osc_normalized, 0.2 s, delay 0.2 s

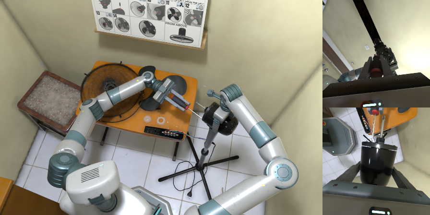R 625 -213 983, 1 -3 -100, 97 -23 1, 108. L 640 -14 924, -23 -97 7, 94 -20 30, 30. Base. Camera 29 -257 2259, 37 23 -90, 48 -88 -3

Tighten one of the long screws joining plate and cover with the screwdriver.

[0.000, 0.000, 0.000, 0.000, 0.000, 0.000, -0.53, -0.002, -0.001, 0.006, 0.148, 0.643, -0.047, 1.00, 0.000, 0.000, 0.000]
